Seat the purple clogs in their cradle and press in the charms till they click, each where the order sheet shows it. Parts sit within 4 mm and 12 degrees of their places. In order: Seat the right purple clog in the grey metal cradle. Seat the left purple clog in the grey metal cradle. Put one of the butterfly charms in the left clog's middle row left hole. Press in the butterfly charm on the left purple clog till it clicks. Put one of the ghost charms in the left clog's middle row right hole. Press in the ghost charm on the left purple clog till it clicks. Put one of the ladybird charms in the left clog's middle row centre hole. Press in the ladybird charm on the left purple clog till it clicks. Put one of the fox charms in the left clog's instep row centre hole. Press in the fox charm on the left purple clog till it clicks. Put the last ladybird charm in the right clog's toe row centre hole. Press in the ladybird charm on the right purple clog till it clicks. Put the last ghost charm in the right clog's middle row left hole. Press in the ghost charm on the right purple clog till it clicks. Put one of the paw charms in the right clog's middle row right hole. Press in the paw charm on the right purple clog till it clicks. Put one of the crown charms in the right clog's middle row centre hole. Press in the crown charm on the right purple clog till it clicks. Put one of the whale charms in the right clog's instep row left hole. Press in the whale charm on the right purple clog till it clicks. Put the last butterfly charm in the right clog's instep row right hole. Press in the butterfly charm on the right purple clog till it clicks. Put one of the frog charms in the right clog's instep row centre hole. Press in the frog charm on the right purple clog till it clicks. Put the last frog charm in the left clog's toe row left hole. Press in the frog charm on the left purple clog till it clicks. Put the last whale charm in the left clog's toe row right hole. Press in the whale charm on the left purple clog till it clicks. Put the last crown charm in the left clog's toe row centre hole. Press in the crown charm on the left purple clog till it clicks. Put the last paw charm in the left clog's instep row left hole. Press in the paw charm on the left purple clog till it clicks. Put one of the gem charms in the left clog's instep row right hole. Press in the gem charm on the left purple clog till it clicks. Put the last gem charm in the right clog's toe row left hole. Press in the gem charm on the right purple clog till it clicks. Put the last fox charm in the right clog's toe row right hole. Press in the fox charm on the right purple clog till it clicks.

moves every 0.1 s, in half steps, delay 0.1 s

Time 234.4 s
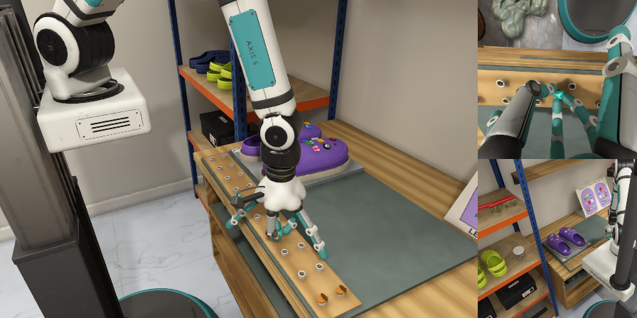C529 R518620390500600500545500589016t500485647i606466635m510513647r490513646l395466636e479463404

R522454601500480500500
R523460611500478500500i499501501l503501502
R523464611500474500500
R523466609502470500500
R525464609502470500500
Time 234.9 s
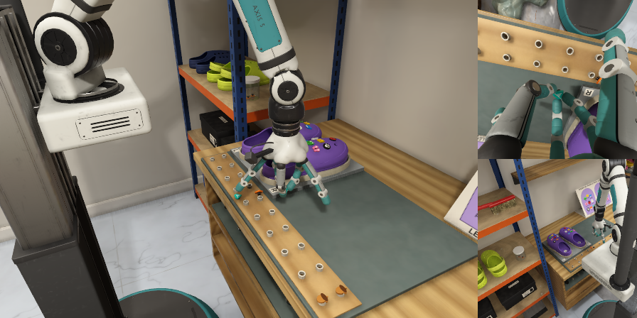C529 R524610415500600499529501596016t500485647i603467637m510513647r490513646l400468639e476457419

R523466607508468503500
R524466605516468506500
R524468601525470509500
R524468599533470511500
R524468597537470510500
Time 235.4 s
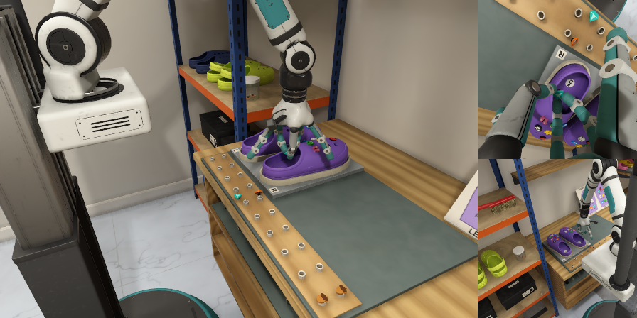C529 R531601445496600508500492600016t500485647i604467637m510513647r490513646l400468639e474456431

R524468597539472510500
R524472599535476508500
R526474603532478503500
R522492601524480500500
R513520588516484498500
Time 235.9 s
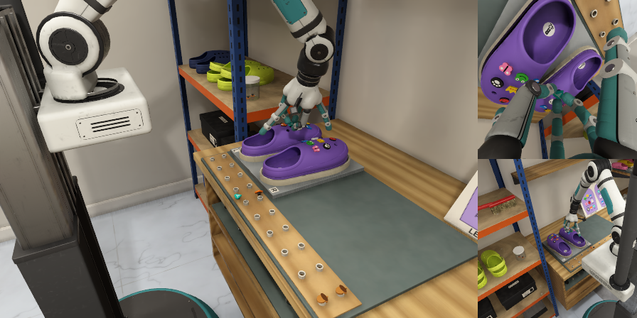C529 R537593473483592535477461589016t500485647i604467637m509513647r490513646l400468639e479462436

R506538561508490497500
R501538528
R499526508502500498500
hold
hold
